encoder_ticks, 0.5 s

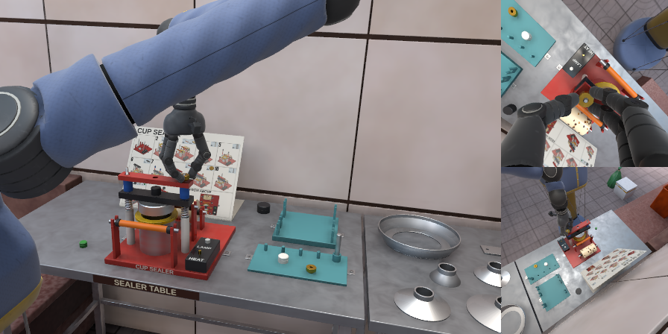R joints 132 50 -126 128 -73 19 32, 600 -295 259, 0 0 -100, -65 76 0, 15, tips 0 -20 176, 15 17 178, -15 17 178. Torso joints 611. Base. Camera -452 -700 659, 93 20 -32, 22 -97 4
3553,2614,619,3500,1214,2269,2413,15,0,-20,176,15,17,178,-15,17,178,611,0,0,2048

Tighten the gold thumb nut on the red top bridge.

3537,2626,644,3505,1197,2263,3028,0,0,-8,171,15,9,175,-15,7,174,612,0,0,2048
